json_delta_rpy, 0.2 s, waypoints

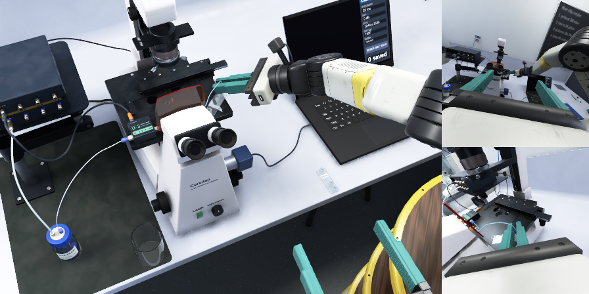R 755 -181 1009, 89 0 -46, -1 -100 -1, 8. L 427 217 1212, 60 -79 -9, -80 -60 4, 110. Camera 492 512 1791, 21 -55 -81, -93 -36 0

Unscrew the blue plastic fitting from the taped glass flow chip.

{"right": {"position": {"x": 3.9, "y": 0.5, "z": -3.6}, "rotation": {"roll": -0.5, "pitch": 0.4, "yaw": 15.3}, "grip": 0.05}, "left": {"rotation": {"roll": 0.1, "pitch": -0.1, "yaw": 0.0}}}
